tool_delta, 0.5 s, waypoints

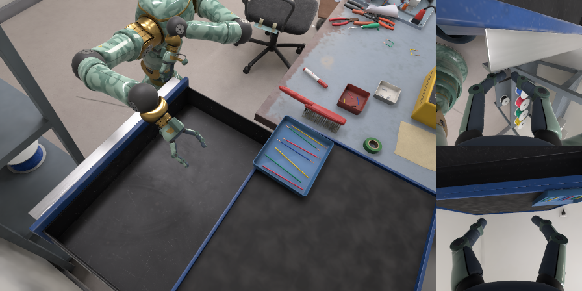R -16 610 359, 68 57 -47, 57 0 82, 56, tips 0 -34 97, 0 33 97. L -132 745 725, -23 80 -55, -50 -58 -64, 5, tips 0 7 97, 0 -9 97. Camera 848, 6 84 53, 100 -7 0

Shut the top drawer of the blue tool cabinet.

R500500500500499500504t500499500i500502500 L592494510505520512496t500480490i500524485
